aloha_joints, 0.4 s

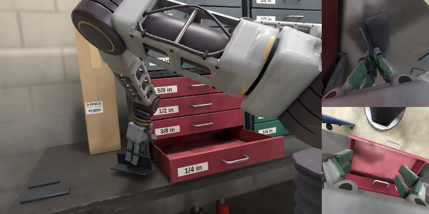R joints 112 21 -89 92 111 -98 73, 509 15 248, 0 0 -100, 0 100 0, 112. L joints -46 134 25 98 94 -54 82, 642 420 40, 27 24 -93, -66 75 0, 5. Torso joints 286. Camera -145 557 329, 94 -31 -13, -33 -94 -8
[-0.798, 2.347, 0.436, 1.712, 1.642, -0.944, 1.433, 0.04, 1.956, 0.373, -1.554, 1.611, 1.935, -1.709, 1.267, 1.00, 0.286]

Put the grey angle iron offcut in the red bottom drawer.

[-0.538, 2.243, 0.397, 1.874, 1.662, -1.101, 1.398, 0.00, 1.955, 0.374, -1.555, 1.612, 1.935, -1.708, 1.266, 1.00, 0.286]
